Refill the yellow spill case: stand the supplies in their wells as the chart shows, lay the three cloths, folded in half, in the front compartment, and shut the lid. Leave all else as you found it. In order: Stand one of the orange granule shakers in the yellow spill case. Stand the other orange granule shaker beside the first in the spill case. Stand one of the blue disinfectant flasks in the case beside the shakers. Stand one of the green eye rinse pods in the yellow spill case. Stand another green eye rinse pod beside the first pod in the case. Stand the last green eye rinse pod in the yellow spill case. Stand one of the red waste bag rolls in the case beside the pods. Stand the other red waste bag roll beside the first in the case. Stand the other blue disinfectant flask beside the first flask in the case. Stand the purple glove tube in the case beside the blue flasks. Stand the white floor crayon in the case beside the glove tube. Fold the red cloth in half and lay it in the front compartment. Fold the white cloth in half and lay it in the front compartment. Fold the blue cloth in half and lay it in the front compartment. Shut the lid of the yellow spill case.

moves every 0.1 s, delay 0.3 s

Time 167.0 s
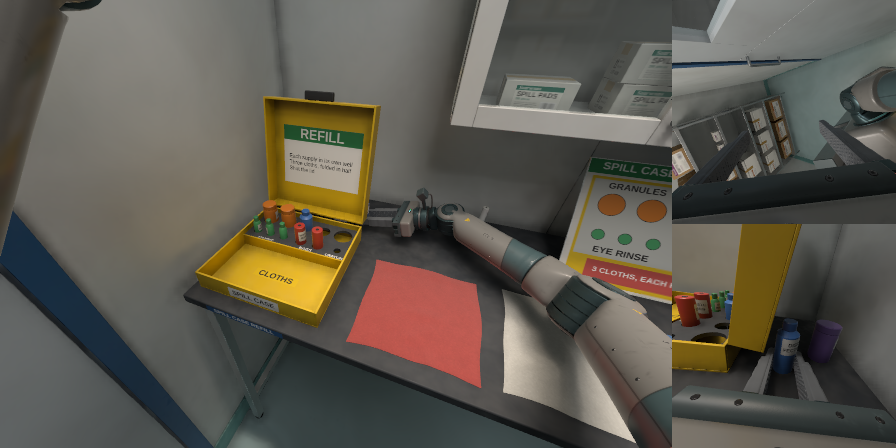C536 R520626427413526542544500590035e610601320 L426467223478573436537567564128e446488310 E498536

R517499494
R517498493
R516499492
R515498492
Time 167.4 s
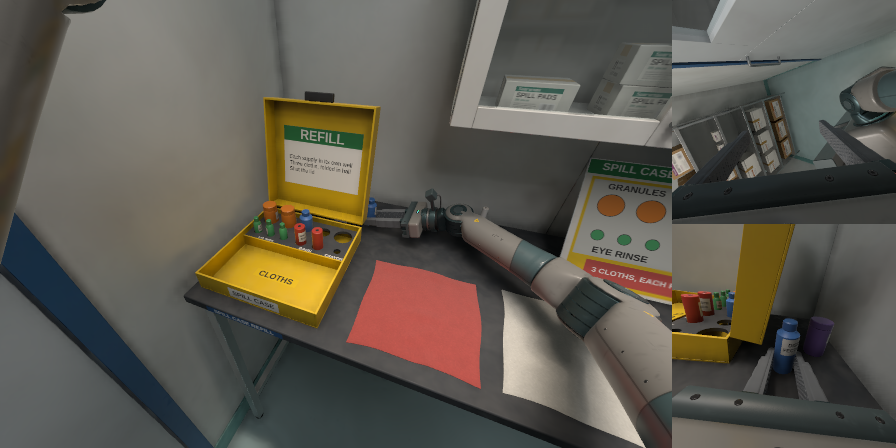C536 R526626426413526542544500590035e613600318 L426467223478573436537567564128e446488310 E498536

R514499493
R512499494
R509500495
R506500496
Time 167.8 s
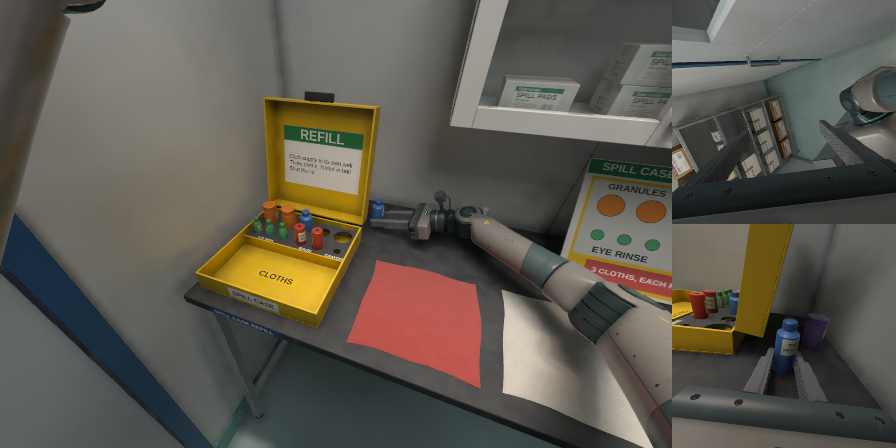C536 R530626425413526543544500590035e616600316 L426467223478573436537567564128e446488310 E498536

R503501497
hold
R500500499
hold
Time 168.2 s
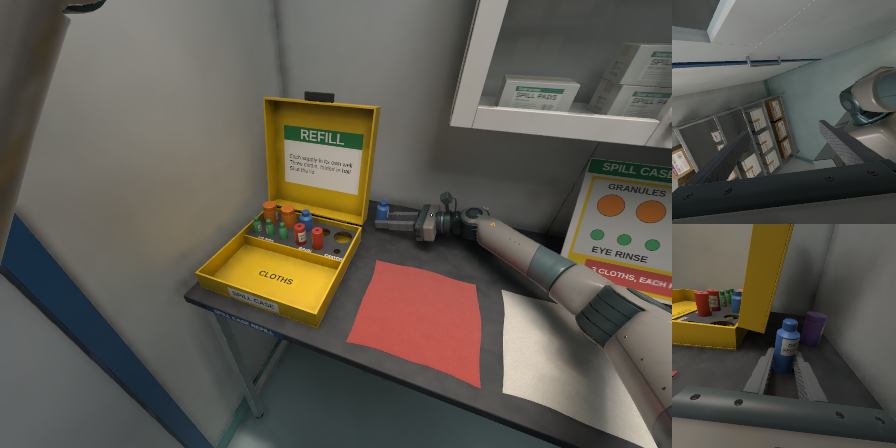C536 R533627423413526542544500590035e618601314 L426467223478573436537567564128e446488310 E498536

hold
hold
R499499499500500500521
hold
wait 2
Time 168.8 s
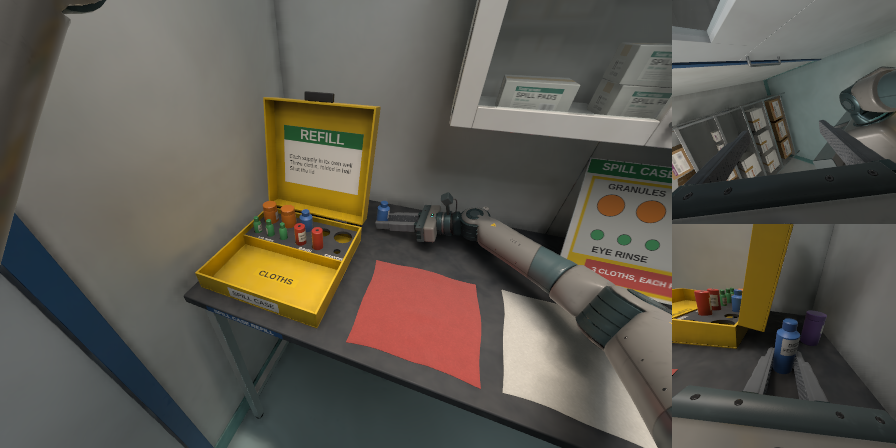C536 R534627423413526542544500590035e618601314 L426467223478573436537567564128e446488310 E498536

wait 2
R499496499500500499500
R499494499499500497500
R500491499499500496500
R500489498498500495500
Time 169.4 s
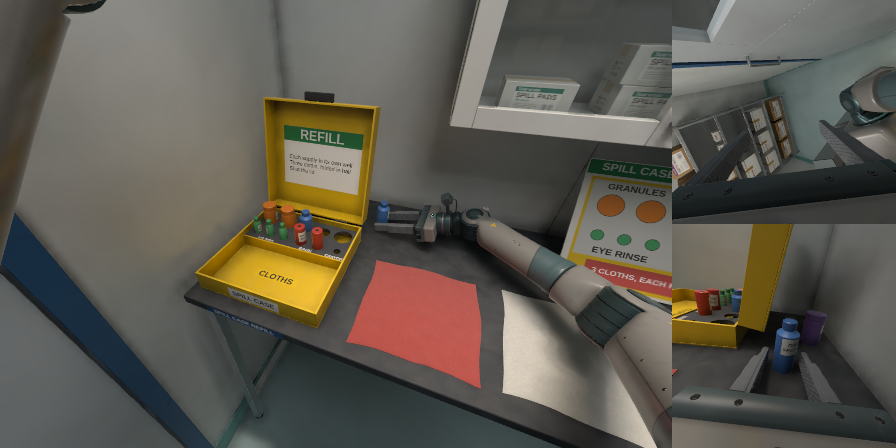C536 R534627423413526542544500590056e618601314 L426467223478573436537567564128e446488310 E498536

R499487498497500494500
R499487498496501493500
R499488499496502491500
R499491500495502491500
